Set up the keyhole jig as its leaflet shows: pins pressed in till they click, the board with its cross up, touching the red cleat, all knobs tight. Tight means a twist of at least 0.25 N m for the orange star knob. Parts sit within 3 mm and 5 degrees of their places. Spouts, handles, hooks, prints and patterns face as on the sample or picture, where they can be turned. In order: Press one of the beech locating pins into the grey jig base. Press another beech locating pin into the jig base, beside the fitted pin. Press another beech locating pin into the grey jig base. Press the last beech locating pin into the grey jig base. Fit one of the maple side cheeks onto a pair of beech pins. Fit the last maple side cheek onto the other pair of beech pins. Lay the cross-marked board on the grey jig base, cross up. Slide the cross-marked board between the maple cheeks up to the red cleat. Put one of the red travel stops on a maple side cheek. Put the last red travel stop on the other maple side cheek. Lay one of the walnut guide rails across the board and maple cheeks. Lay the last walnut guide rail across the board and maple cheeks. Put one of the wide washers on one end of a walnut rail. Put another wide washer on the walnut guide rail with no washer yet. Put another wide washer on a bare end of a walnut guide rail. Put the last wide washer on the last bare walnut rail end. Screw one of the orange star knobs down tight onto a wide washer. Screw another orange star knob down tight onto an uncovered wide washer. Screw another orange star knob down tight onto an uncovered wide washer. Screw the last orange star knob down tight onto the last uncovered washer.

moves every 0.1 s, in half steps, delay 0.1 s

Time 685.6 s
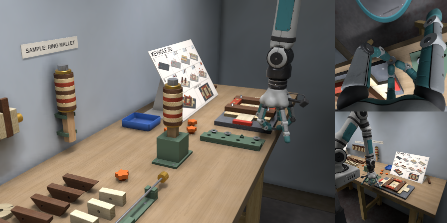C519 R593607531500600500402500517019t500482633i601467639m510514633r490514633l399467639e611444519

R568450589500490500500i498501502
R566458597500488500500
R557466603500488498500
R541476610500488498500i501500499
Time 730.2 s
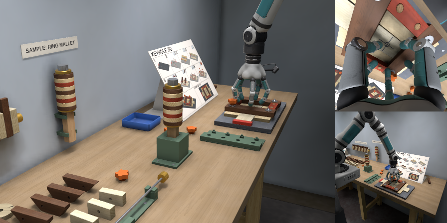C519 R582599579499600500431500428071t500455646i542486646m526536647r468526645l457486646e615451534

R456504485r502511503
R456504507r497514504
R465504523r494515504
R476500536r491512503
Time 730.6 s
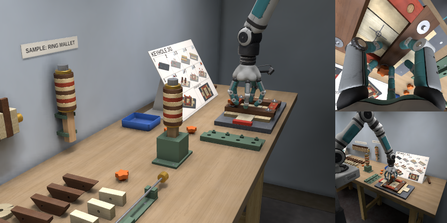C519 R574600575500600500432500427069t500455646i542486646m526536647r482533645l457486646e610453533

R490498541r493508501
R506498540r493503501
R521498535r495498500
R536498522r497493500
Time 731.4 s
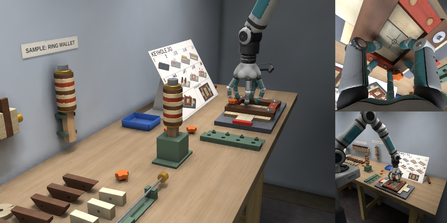C519 R581600583499600500431500427078t500455646i542486646m526536647r463537647l457486646e615452536

R490500447r509496499
R470502459r506502501
R458504477r503509503
R457504501r498513504
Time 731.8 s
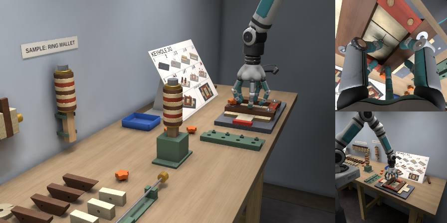C519 R579599575499600500431500428065t500455646i542486646m526536647r478522643l457486646e612451532

R462504517r495516504
R476502518r491513503
R490498510r492510502
Rr493506501
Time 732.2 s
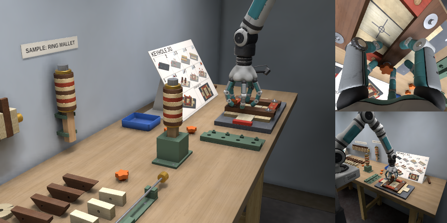C519 R573600576500600500432500427073t500455646i542486646m526536647r479539646l457486646e609453533

hold
R498498500t500501500i499500500m499499500r496496500l502500500
R492498500500504500500t500504500i495501500m497496500r496496499l505501500
R484498501500508500500t500508500i492503500m495493500l508502500
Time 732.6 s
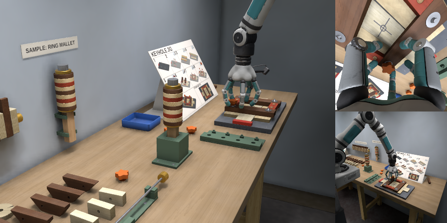C519 R572600577500600500432500427076t500456646i542486646m526536647r473542647l458486646e609453533

R475496503500512500500t500510500i490503500m494491500l510503500
R469494502500514500500t500511500i489504500m493491500l511504500
R475494501500510500500t500511500i489504500m493491500l511504500
R486496499500506500500t500511500i489504500m493491500l511504500
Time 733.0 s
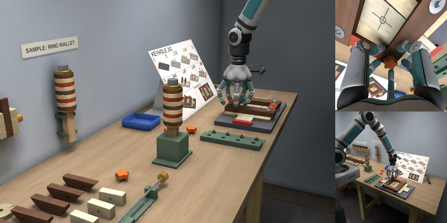C519 R566599577500600500426500433060t500468646i531490647m519526647r471540646l469490647e607455533

Rt500511500i489504500m493490500l511504500
Rt500511500i489503500m493490500l511504500
R502498500500508500500t500502499i496501498m498496498r503495500l504501498
R502500500500520500500t500508494i487504491m492488491r511486496l514504491
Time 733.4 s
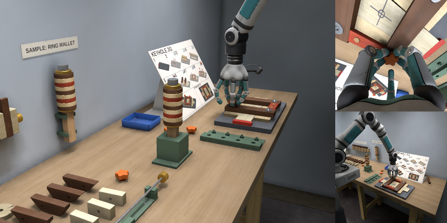C519 R565599577500600500424500435046t500479648i521494648m513518648r471540646l478493648e606455532

R500500500500550500500t500515490i478507484m485480483r517477492l524507483
R500498500502580502500t500517489i476507483m483478481r517477489l526509482
R500496500502598502500t500515491i479506486r510486493l524507484
R500494500500606500500i480506487r503495498
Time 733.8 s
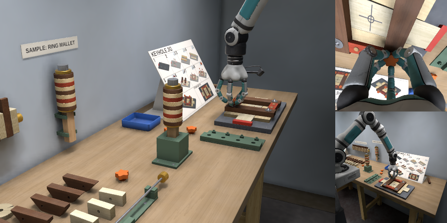C519 R565600577500600500404500473024t500483644i516495644m511516645r487518639l481495645e606455533

R500494502500608500500t500513492m486478483r501498499
R500494502500608500500t500511494i483505490m488481486r500500501l521504487
R500494502500608500500t500512493i481505489m487479485r501498500l523505486
R500494502502608500500t500513492i480506487m486478483r502496498l524505485
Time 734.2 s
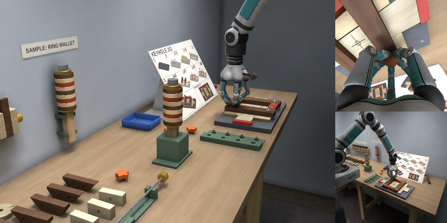C519 R565600577501600500413501550024t500482644i517495644m511516645r487518640l481496645e606455533

R502494502502608500500m485479483l524504485
R502494502500608500500i480508487
R502494502500610500500r500495498l523502485
R502494502502606500500l523500486
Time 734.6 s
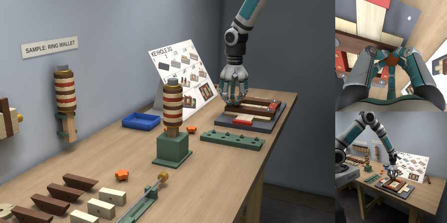C519 R565600577501600499474501597024t500482644i517493644m513515645r489519639l482497644e606455533

R502494502502588500500i480510487m482482484l523499486
R502494502500566502500i480511486m480483483r498493497l523497486
R502494502500538502500
Ri481513486m478484483r497492497l523494486
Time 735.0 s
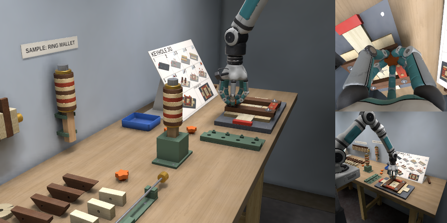C519 R565600577500600499529501596025t500481644i517492644m515513645r490519639l482498644e606455533

hold
Ri481515486l523492487
Rt500511494i485511490m486486488r500495498l518498490
Rt500504498i495504497m494496497r500498499l506498497
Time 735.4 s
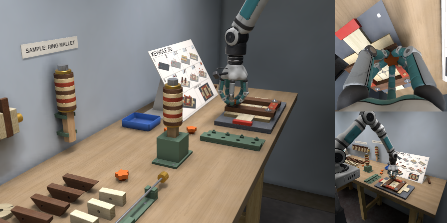C519 R565600577500600499531501595025t500481644i517492644m515513645r490519639l482498644e606455533

R502492502t500499500i500499500m501500500r500501500l499500500
hold
Ri500501500m499501500r499501500
Rt500500499i500501499m499501499l500499499
R500494500t500498499i502501499m500503499r498502500l498498499
